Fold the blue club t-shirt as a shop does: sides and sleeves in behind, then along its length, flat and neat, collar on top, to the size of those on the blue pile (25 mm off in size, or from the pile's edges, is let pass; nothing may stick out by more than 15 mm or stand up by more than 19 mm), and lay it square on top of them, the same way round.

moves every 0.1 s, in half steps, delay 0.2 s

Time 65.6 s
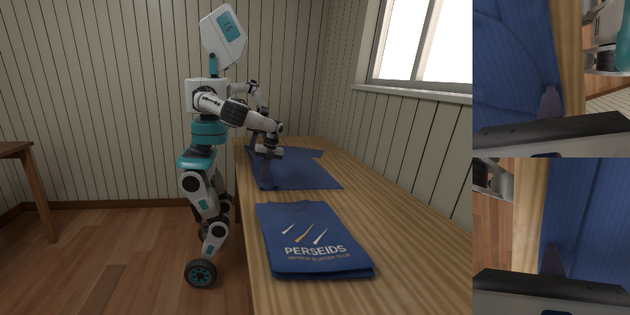C520 R533625503483599499598517505000e500534448 L524624623470595499405470495000e530526689

R464504497 L466502499501500508500
R466504497499500506500 L468504499499500506500
R466504499 L470504498499500506500
R468504499500502506500 L470502498500500506500
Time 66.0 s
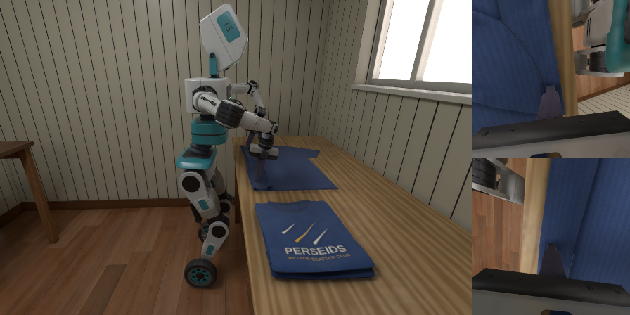C520 R526624503481598499598519505000e497534446 L518624622467594498406467495000e529527690

R468504497 L472502498500500506500
R470504497498500504500 L474504498500500506500
R474504498498500504500 L476504500500500506500
R478504498500500504500 L478504500
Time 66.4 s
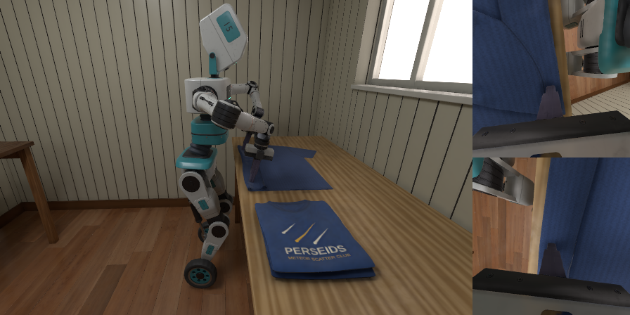C520 R519624502479598499598521505000e493534445 L512624622463593498407463495000e529528690

R478504498500500504500 L480504500500498504500
R482504499 L484504499
R486504499 L486504501500500504500
R488504499500500504500 L490504501
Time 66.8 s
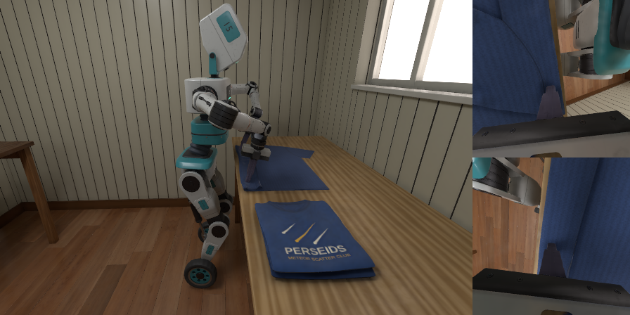C520 R516624502477597499597523505000e491534444 L509624622461592498408461494000e528529690

L492504501
hold
R496504498
hold
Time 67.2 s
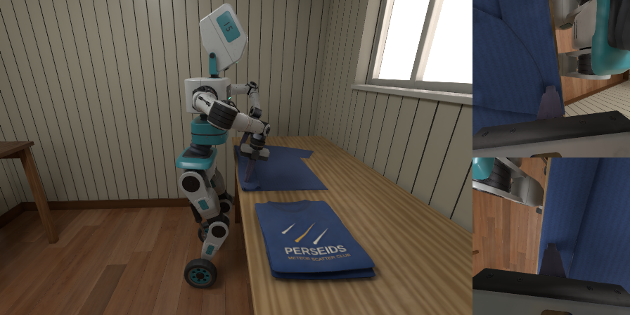C520 R514624502476597499597524505000e491534444 L507624622460592498409460494000e528529690

hold
R498502500 L496502500
L496500500
R498498500 L498498502
R500494500 L500494502e500490500
R502490500 L504490500
